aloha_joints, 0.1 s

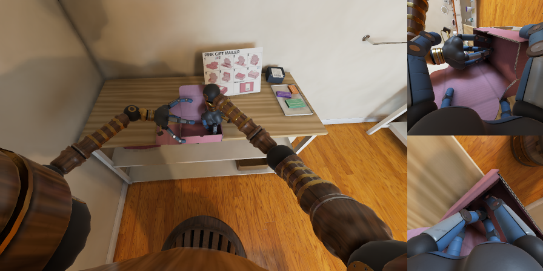R joints 7 46 -58 78 34 -106 -54, 705 30 833, 3 -10 -99, -25 96 -11, 0, tips 0 24 162, 32 5 189, -1 27 187, -32 3 189. L joints 76 53 -100 95 123 -52 -38, 666 182 932, 24 -92 -31, -72 4 -69, 195, tips 0 121 169, 104 0 176, 1 -105 177, -117 -3 172. Torso joints 374. Base. Head 8 55. Camera 107 14 1608, 57 8 -82, 14 -99 0
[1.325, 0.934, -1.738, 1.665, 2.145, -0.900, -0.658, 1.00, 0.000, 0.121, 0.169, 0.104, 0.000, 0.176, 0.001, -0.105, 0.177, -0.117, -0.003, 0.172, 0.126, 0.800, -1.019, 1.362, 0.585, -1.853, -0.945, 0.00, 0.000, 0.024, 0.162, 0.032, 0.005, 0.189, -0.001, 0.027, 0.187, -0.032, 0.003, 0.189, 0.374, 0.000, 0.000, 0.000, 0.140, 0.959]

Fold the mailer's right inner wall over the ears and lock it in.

[1.319, 0.939, -1.729, 1.659, 2.153, -0.908, -0.650, 0.87, 0.000, 0.099, 0.180, 0.089, 0.000, 0.182, 0.000, -0.095, 0.181, -0.094, 0.002, 0.181, 0.125, 0.795, -1.030, 1.352, 0.572, -1.845, -0.944, 0.00, 0.000, 0.025, 0.160, 0.032, 0.005, 0.190, -0.002, 0.021, 0.185, -0.031, 0.003, 0.190, 0.373, 0.000, 0.000, 0.000, 0.143, 0.959]
